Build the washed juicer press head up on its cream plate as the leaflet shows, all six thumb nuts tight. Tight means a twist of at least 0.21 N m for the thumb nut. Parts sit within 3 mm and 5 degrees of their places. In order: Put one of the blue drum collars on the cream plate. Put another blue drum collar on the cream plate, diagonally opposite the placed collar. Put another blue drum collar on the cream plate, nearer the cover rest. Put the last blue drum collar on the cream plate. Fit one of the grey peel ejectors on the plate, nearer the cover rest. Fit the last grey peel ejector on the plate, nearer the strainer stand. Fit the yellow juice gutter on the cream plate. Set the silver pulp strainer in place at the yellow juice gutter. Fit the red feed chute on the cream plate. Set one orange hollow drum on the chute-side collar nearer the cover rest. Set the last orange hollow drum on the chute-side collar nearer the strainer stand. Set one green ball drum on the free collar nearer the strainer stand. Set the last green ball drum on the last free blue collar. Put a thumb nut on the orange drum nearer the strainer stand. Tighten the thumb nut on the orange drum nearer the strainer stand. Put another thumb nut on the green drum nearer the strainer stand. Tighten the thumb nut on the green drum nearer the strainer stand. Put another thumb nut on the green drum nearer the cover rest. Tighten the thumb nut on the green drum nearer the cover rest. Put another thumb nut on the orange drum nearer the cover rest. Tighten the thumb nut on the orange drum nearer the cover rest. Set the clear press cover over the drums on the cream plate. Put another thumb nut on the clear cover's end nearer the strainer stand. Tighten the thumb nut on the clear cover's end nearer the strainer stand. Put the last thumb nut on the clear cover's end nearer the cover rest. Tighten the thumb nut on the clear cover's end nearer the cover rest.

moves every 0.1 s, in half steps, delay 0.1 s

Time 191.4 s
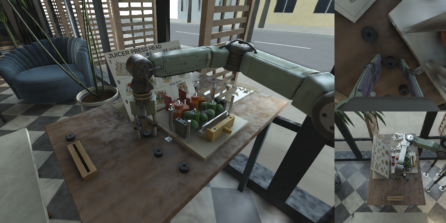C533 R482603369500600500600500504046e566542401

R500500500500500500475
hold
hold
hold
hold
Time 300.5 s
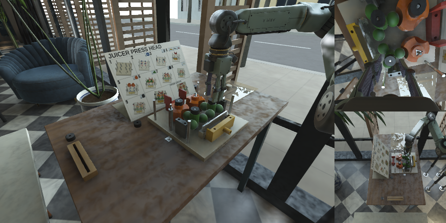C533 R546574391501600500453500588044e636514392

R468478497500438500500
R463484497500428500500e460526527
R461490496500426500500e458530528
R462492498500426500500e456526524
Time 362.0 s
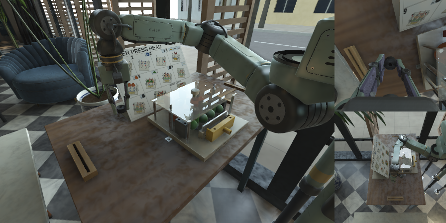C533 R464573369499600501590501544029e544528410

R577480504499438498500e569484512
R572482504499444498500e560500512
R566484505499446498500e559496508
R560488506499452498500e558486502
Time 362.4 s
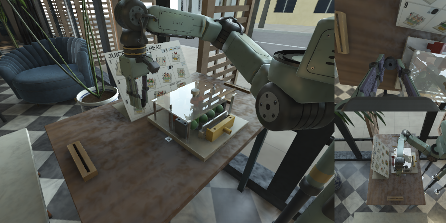C533 R481568370499600500561501579029e559526413

R556488503499456498500e551492501
R552490503499458498500e550492499
R546494503499462498500e548486495
R541496503499468498500e541498499
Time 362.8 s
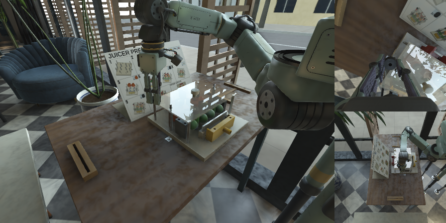C533 R493566370499600500530500595029e571524413

R537498503500472500500e532514503
R531502501500476500500
R527504501501478497500
R518508501501486497500
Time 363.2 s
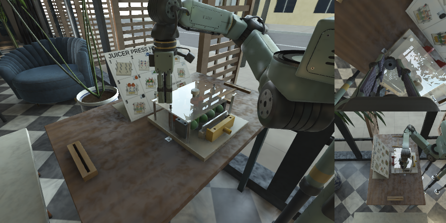C533 R502566371499600500509500600029e579526414

R509514500500492500500
R503514501
R501508502
R500504500
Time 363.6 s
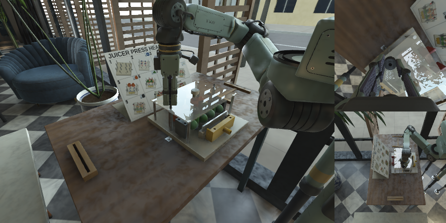C533 R504568371500600500501500600029e581529414

hold
hold
hold
R500502500
R503506501
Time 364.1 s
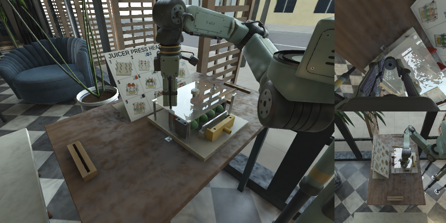C533 R504569371500600500501500600029e581529414

R503510501
R500510500
R500512500
R500512500
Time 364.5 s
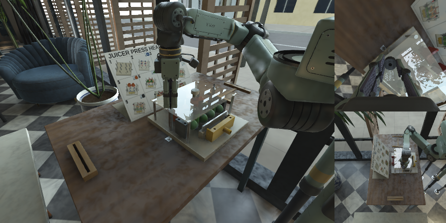C533 R504571371500600500501500600029e581530414

R500510500
R500508500
hold
hold
R500504500500516500500
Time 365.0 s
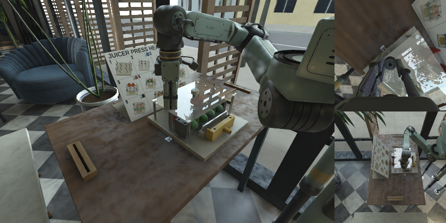C533 R504572371500600500501500600029e581531415

R502502499500538500500
R502502499500566500500
R502502499500592500500e520448482
R502502499500602500500
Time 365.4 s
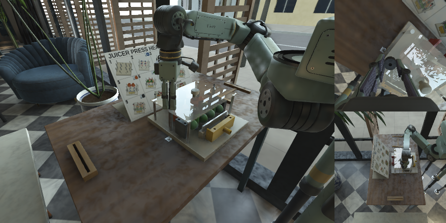C533 R504572371500600500529500596029e583527414

R502502499500604500500
R502502499500604500500e508478490
R501502497500606500500e500500500
R501502497500606500500e500498500
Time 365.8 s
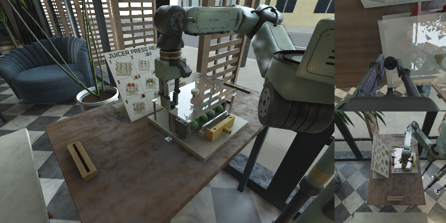C533 R505572371500600500587500549029e586518410

R501502497500606500500e498502501
R501502497500604500500e500500500
R499502498500606500500e500498500
R499502498500606500500e498500501
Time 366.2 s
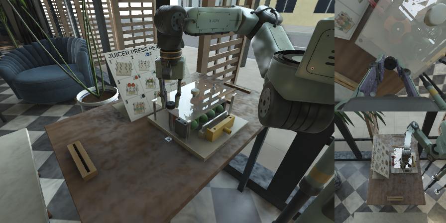C533 R505572371500600500596500472029e586518410

R499502498500606500500e500498500
R499502498500606500500e496504502
R499502498500606500500e500500500
R499502498500606500500e500498500
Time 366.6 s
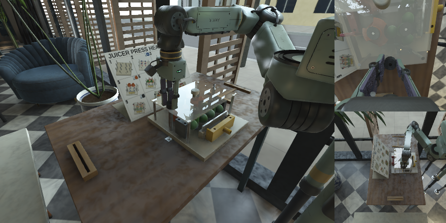C533 R505572371500600500548500412029e586518410

R497502499500606500500e496502502
R497502499500604500500e502496499
R498502501501606502500e500502500
R498502501501604502500e502500499
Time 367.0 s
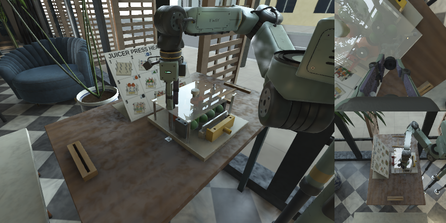C533 R505572371500600500471500404029e586517410

R498502501500606500500e500500500
R498502501500608500500e495510504
R498502501500604500500e499506503
R498502501500602500500e500500500
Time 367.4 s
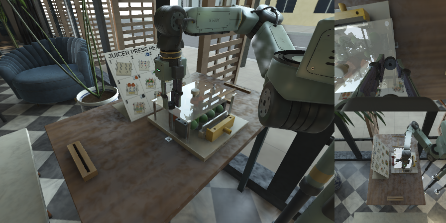C533 R505572371500600500411500454029e586518410

R498500501500606500500e501502502
R501500502500606500500e501496497
R501500502502600499500
R501500502502578499500e510466484
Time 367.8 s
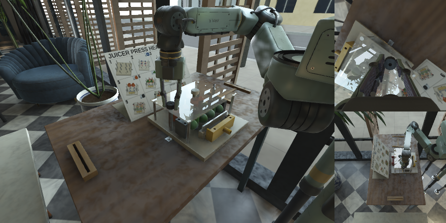C533 R505572371500600499405500530029e586518410

R501500502500552500500
R501500502500524500500
R501500502502508499500
hold
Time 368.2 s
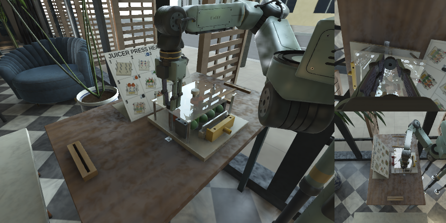C533 R505572371500600500425500566029e588513407

hold
R501500502500500500510
hold
hold
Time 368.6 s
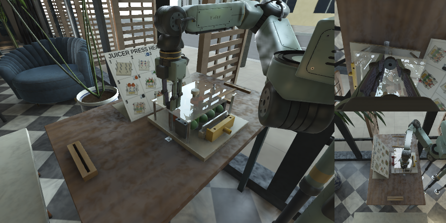C533 R505572371500600500425500566029e588512407

hold
hold
hold
R502500499500490500500
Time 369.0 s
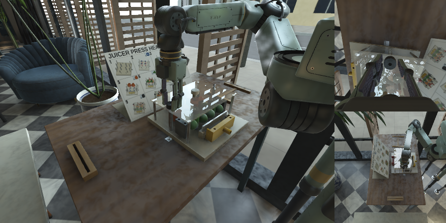C533 R505572371500600500425500566039e588512407

R500500500500474500500
R500500500500450500500
R500500500500422500500
R500500500500402500500e482554524
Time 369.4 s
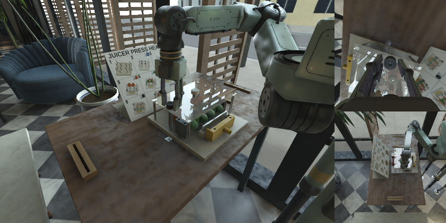C533 R505572371500600500410500543039e587515409

R500502500500400500500
R500502500500396500500
R500500500500396500500e489526509
R499500498502398499500e491508504
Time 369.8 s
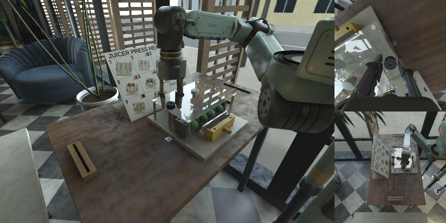C533 R505572371500600499405500469039e584527413

R499500498502396499500e498496501
R500500500500398500500e504494498
R501500502500400500500e504496498
R500500500500398500500e501504502
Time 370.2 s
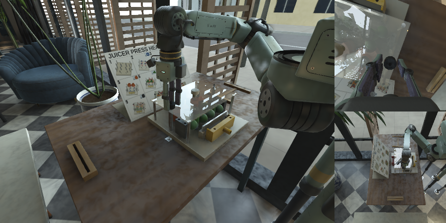C533 R505572371500600500454500411039e583527414

R500500500500398500500e499508503
R500500500500398500500e502498499
R500500500500400500500e498504501
R500500500499396498500e500498500
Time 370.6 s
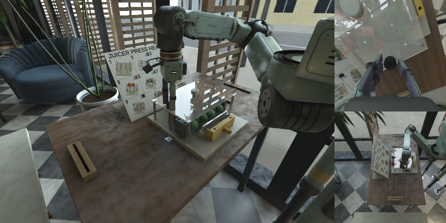C533 R505572371500600500529501404039e583527414

R500500500499396498500e498502501
R500500500500398500500e504494498
R500500500500396500500e502496499
R500500500500396500500e502498499
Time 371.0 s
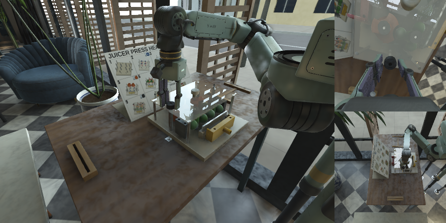C533 R505572371500600500588500452039e583527414

R500500500500398500500e498504501
R500500500500398500500e498504501
R500500500500398500500e504494498
R500500500500398500500e498504501
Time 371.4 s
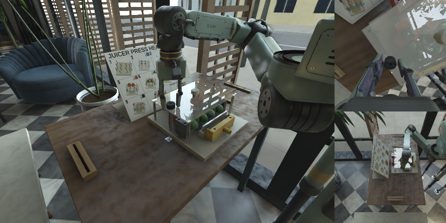C533 R505572371500600500596500527039e583528414

R500500500500398500500e498504501
R500500500500400500500e498504501
R500500500500398500500e501494497
R500500500500410500500e498504501
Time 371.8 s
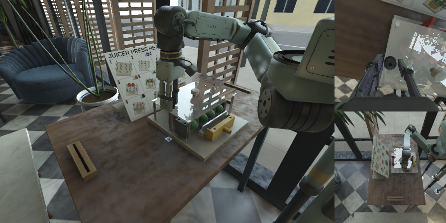C533 R505572371500600500550500586039e583528414

R500500500500438500500
R500500500500464500500
R500500500500486500500
hold
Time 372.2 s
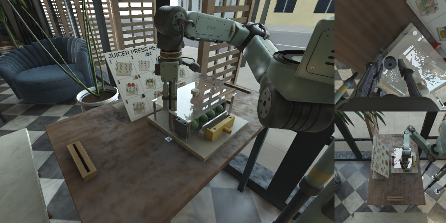C533 R505572371500600500512500599039e582530414

hold
R500500500502500499481
hold
hold
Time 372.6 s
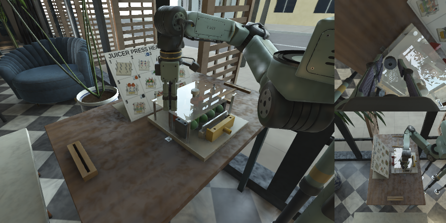C533 R505572371500600500511500599035e582530415

hold
hold
hold
R500500500498510501500
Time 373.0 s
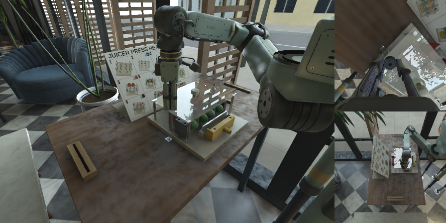C533 R505572371500600501511499599030e582530415

R500500500498526501500
R500500500500550500500
R500500500500580500500e517454485
R500500500500598500500
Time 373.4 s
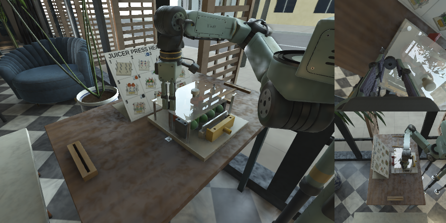C533 R505572371500600500538500592030e583528414

R500500500500606500500
R500500500500606500500e511476491
R500500500500606500500e504496498
R500500500500606500500e502498499
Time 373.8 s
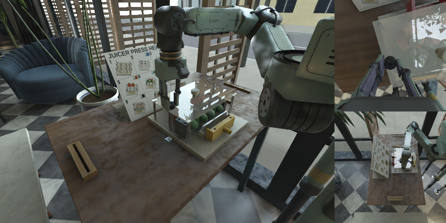C533 R505572371500600500592500538030e586518410

R500500500500606500500e500502500
R500500500500604500500e502498499
R500500500500606500500e500498500
R500500500500606500500e500498500
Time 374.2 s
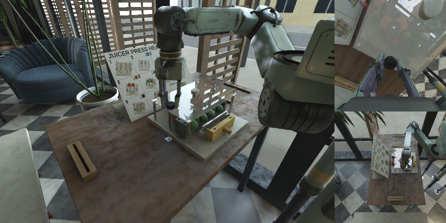C533 R505572371500600500592500460030e586518410

R500500500500606500500e501496497
R500500500500604500500e500502500
R500500500500606500500e501498497
R500500500502606499500e501500502
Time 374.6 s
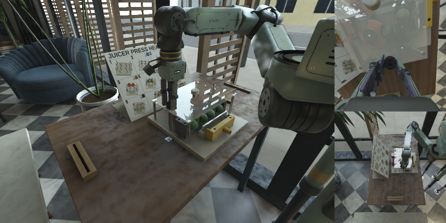C533 R505572371500600500535500406030e586518410

R500500500502606499500e496510506
R500500500500606500500e498502501
R500500500500606500500e497500499
R500500500502606499500e500498500
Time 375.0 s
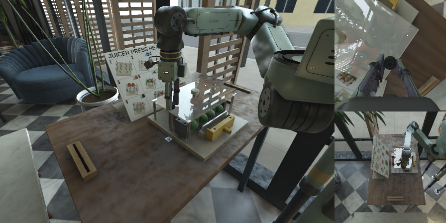C533 R505573371500600500457500410030e586518410

R500500500500606500500e498494496
R500500500500606500500e498500501
R500500500500608500500e501494497
R500500500500606500500e497500499
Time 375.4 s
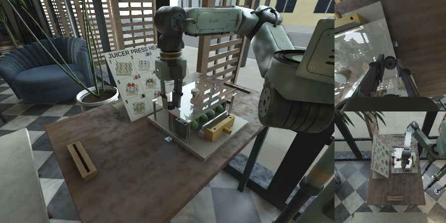C533 R505573371500600500406500467030e586518410

R500500500500606500500e497500499
R500498500500604500500e499496498
R500498500500606500500
R500498500500590500500e509460481
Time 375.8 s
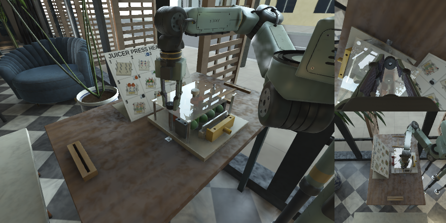C533 R505573371500600500410500544030e587518410

R500498500500566500500
R500498500500536500500
R500498500500514500500
hold
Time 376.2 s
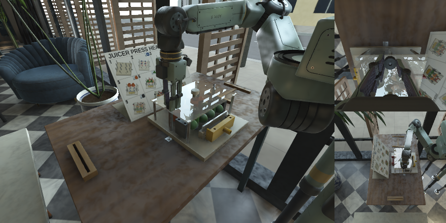C533 R505573371500600500436500577030e588511406

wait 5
R500496500500500500510
R500496500500500500509
hold
hold
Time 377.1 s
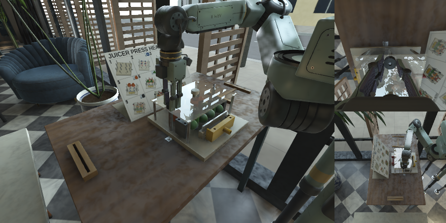C533 R505572371500600500436500577034e588510406

R500502500
hold
R500500500500492500500
R500500500500476500500
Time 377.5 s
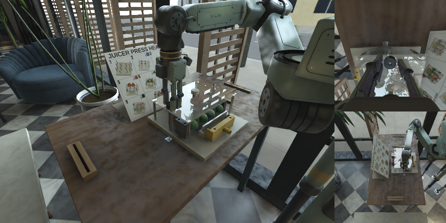C533 R505572371500600500436500577039e588510406

R500500500500450500500
R500500500499418498500e487546524
R500500500500400500500
R499500498500394500500e479562527
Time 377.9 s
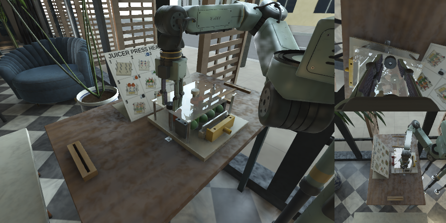C533 R505572371500600500413500549039e587516409

R499500498500394500500
R500502500500392500500e489528509
R500502500502392499500
R500500500502392499500e496504502
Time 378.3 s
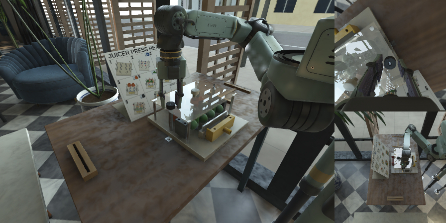C533 R505572371500600500404500472039e584527413

R500500500500394500500e498504501
R500500500500394500500e504494498
R500500500500392500500e504494498
R500500500500392500500e502498499
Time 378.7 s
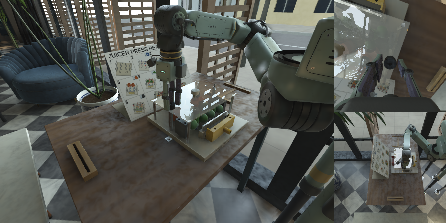C533 R505572371500600500454500411039e583528414

R500500500499394498500e502494499
R500500500500394500500e498504501
R500500500500394500500e502498499
R500500500500394500500e496506502
